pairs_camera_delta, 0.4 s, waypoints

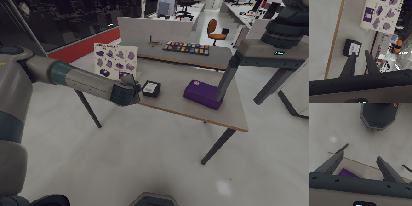R 271 -16 367, 0 71 70, -99 -9 9, 112. L -99 -96 653, 6 -25 97, -24 -94 -23, 30. Base. Head 7 44. Camera 1380, 0 -71 -70

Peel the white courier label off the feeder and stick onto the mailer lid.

R: position x=+0 y=+0 z=+0 rotation rx=+0.0 ry=+0.0 rz=+0.0 | L: position x=+36 y=+29 z=+149 rotation rx=+18.6 ry=+7.6 rz=+23.4 | base forward=+0 left=+0 turn_left=+0.0 | head pan=+0.1 tilt=+0.0
